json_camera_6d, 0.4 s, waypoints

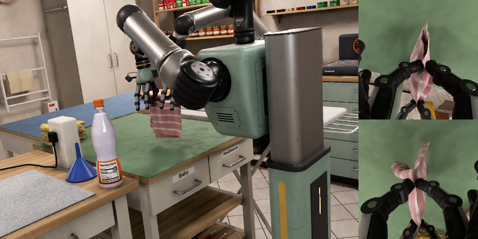R -13 -71 1556, -1 96 29, -44 26 -86, 0, tips 0 -14 146, 23 80 144, 0 3 148, -23 80 144. L -114 -72 1608, 21 96 18, 45 -26 86, 0, tips 0 19 144, 23 -78 145, 0 1 145, -23 -77 145. Base. Camera 1347, -10 -97 -24
{"right": {"position": [-0.013, -0.071, 1.556], "rotation": [0.897, 0.135, -0.421, -0.442, 0.258, -0.859], "gripper": 0.000, "thumb": [0.000, -0.014, 0.146], "index": [0.023, 0.080, 0.144], "middle": [0.000, 0.003, 0.148], "ring": [-0.023, 0.080, 0.144]}, "left": {"position": [-0.114, -0.072, 1.608], "rotation": [-0.869, 0.101, 0.485, 0.448, -0.260, 0.856], "gripper": 0.000, "thumb": [0.000, 0.019, 0.144], "index": [0.023, -0.078, 0.145], "middle": [0.000, 0.001, 0.145], "ring": [-0.023, -0.077, 0.145]}, "base": [0.000, 0.000, 0.000]}

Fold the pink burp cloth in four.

{"right": {"position": [-0.035, -0.074, 1.568], "rotation": [0.976, 0.074, -0.204, -0.217, 0.257, -0.942], "gripper": 0.000, "thumb": [0.000, -0.005, 0.143], "index": [0.023, 0.080, 0.144], "middle": [0.000, -0.009, 0.142], "ring": [-0.023, 0.080, 0.144]}, "left": {"position": [-0.144, -0.067, 1.594], "rotation": [-0.950, 0.157, 0.269, 0.225, -0.251, 0.942], "gripper": 0.000, "thumb": [0.000, 0.008, 0.140], "index": [0.023, -0.078, 0.145], "middle": [0.000, 0.016, 0.137], "ring": [-0.023, -0.078, 0.145]}, "base": [0.000, 0.000, 0.000]}
